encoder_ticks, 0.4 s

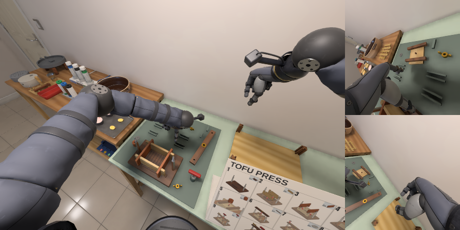R joints 87 55 -63 119 68 -94 58, 514 -220 1222, 0 0 -100, 100 0 0, 17, tips 15 24 124, 15 69 125, 6 43 74, -10 40 66, -22 39 60. L joints 86 8 -118 83 58 -82 112, 559 57 919, -12 13 -99, -87 -49 4, 96, tips 15 10 124, 24 -101 126, 6 -103 125, -10 -40 66, -22 -39 59. Torso joints 799. Base. Camera 130 8 1511, 69 7 -72, 10 -99 0
3039,2679,1329,3403,2818,980,2705,17,15,24,124,15,69,125,6,43,74,-10,40,66,-22,39,60,3023,2140,710,2989,2705,1117,3322,96,15,10,124,24,-101,126,6,-103,125,-10,-40,66,-22,-39,59,799,0,0,2048

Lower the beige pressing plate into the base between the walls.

3039,2679,1328,3402,2817,980,2704,16,15,25,124,16,69,125,7,43,75,-10,40,66,-21,39,60,3006,2160,710,2904,2644,1299,3147,96,15,10,124,24,-103,125,6,-103,126,-10,-40,65,-21,-39,59,799,0,0,2048
